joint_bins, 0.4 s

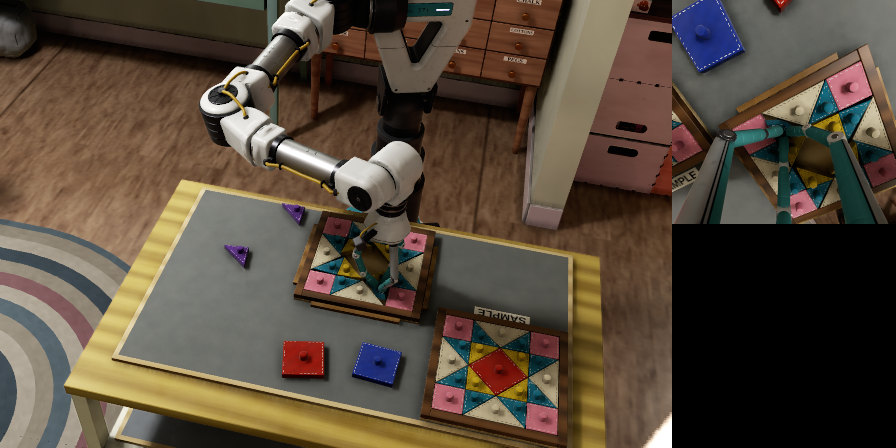R joints 82 41 -73 88 -101 97 33, 582 -163 858, 0 0 -100, -98 -20 0, 4, tips 0 -8 199, 6 6 200, -8 4 200. Torso joints 288. Base. Camera 1579 -434 1992, -71 13 -69, 13 99 5

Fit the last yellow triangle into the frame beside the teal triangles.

130 127 127 126 128 130 120 15 128 128 128 128 128 128 128 128 128 128 128 128 128
